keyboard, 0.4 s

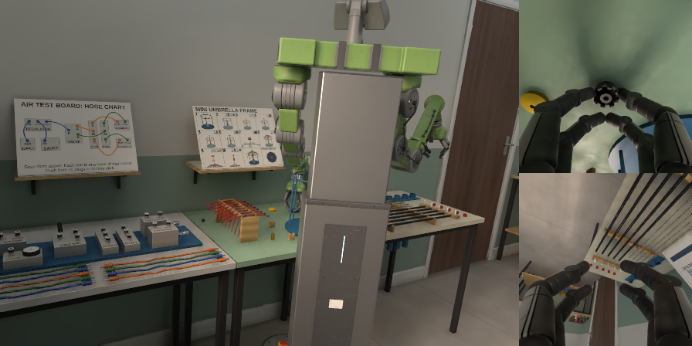R 832 261 1836, 31 88 35, -84 9 53, 39, tips 18 -28 147, 18 27 146, -18 27 146, -18 -27 146. L 215 619 1960, -5 99 -16, 94 0 -33, 27, tips 19 22 146, 18 -22 146, -18 -7 143, -18 8 142. Base. Camera 639, 2 22 98, 100 -7 0

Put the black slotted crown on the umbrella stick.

L> d21 r55 w2 q6 j1 x14 thumb 0 5 2 index 0 -8 3 middle 0 -7 3 ring 0 7 3
